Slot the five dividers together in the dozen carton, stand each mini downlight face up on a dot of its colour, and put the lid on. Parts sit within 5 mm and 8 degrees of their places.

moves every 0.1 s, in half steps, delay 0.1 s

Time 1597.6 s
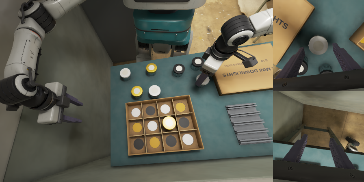C566 R416625279500600500491500600063e398566352 L555641320500600500436500423080e626551327

L518448486
L524430482
L528414476
L532406473e521484536
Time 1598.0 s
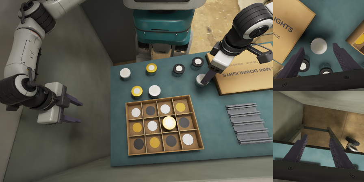C566 R416625279500600500491500600063e398566352 L559630317500600500436500423080e631549333

L530412475e515482530
L524424480
L518444484
L514464490
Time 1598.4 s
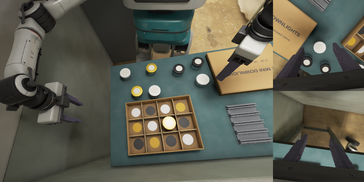C566 R416625279500600500491500600063e398566352 L565611312499600500436499423080e635547340

L506482494
hold
L500500500
hold
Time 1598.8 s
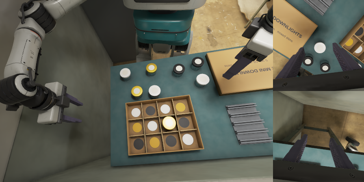C566 R416625279500600500491500600063e398566351 L566606310500600500436500423080e635546340

L500504502
L494516506
L486532510
L478552516
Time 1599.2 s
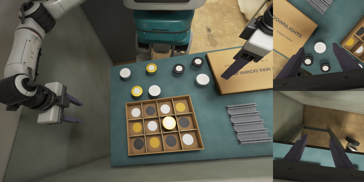C566 R416625279500600500491500600063e398566351 L566608311500600500436500423080e635546340

L470570525
L466584529e482502472
L464592529e475502464
L470586525e477510464
